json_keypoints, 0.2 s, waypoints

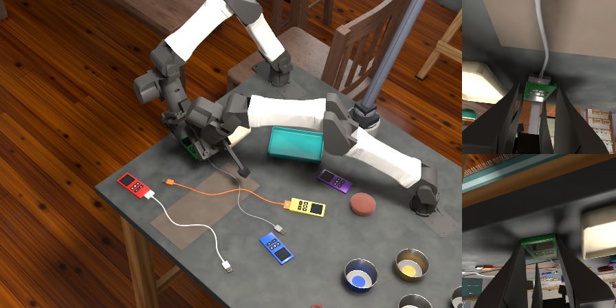R 436 -263 14, -2 58 -81, -100 -3 0, 39. L 429 -160 24, 2 -58 -81, 100 3 1, 46. Camera 1100 819 1392, -40 -52 -75, -81 59 2
{"right": {"points": [438.1, -333.6, 111.2, 465.5, -262.5, 14.0, 406.8, -264.5, 13.8]}, "left": {"points": [426.4, -90.6, 121.8, 462.1, -159.5, 24.4, 395.7, -161.2, 24.0]}}

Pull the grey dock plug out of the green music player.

{"right": {"points": [438.0, -333.6, 111.3, 460.5, -262.7, 14.0, 411.8, -264.3, 13.8]}, "left": {"points": [426.8, -91.0, 118.5, 462.4, -159.9, 21.0, 396.1, -161.7, 20.7]}}
